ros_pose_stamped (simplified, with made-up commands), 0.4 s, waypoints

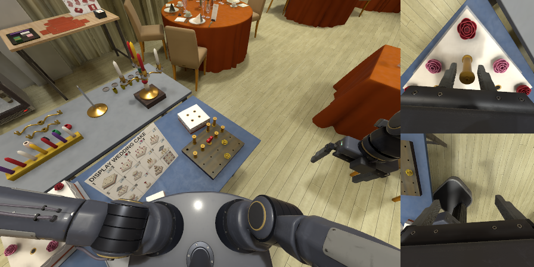R 198 -436 382, 0 0 -100, -57 -82 0, 110. L 80 780 120, 0 0 -100, 100 -4 0, 41. Base. Head -1 56. Camera 41 0 829, 56 -2 -83, -3 -100 0
right_pose: {position: {x: 0.1977, y: -0.4355, z: 0.3817}, orientation: {x: 0.954, y: -0.299, z: 0.001, w: 0.001}}
right_gripper: {position: 0.1100}
left_pose: {position: {x: 0.0804, y: 0.7804, z: 0.1203}, orientation: {x: 0.720, y: 0.694, z: 0.001, w: 0.000}}
left_gripper: {position: 0.0415}
base: {forward: 0.0000, left: 0.0000, turn_left: 0.000}
head: {pan: -0.026, tilt: 0.977}

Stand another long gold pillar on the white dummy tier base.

right_pose: {position: {x: 0.1977, y: -0.4355, z: 0.3816}, orientation: {x: 0.954, y: -0.299, z: 0.000, w: 0.000}}
left_pose: {position: {x: 0.0843, y: 0.7734, z: 0.1693}, orientation: {x: 0.720, y: 0.694, z: 0.001, w: 0.000}}
base: {forward: -0.0001, left: -0.0001, turn_left: 0.000}
